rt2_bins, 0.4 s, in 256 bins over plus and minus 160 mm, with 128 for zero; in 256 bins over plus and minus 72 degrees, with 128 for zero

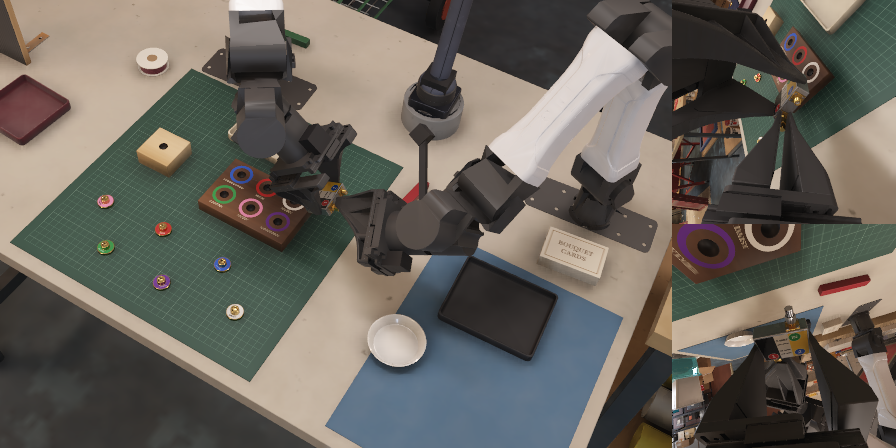R 304 -49 94, -10 69 -72, -99 1 14, 49. L 311 -12 108, 8 -86 -50, -43 42 -80, 7. Camera 930 248 963, -55 -24 -80, -46 89 5

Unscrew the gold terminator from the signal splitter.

0 129 128 128 128 128 128 104 132 127 131 146 190 166 247
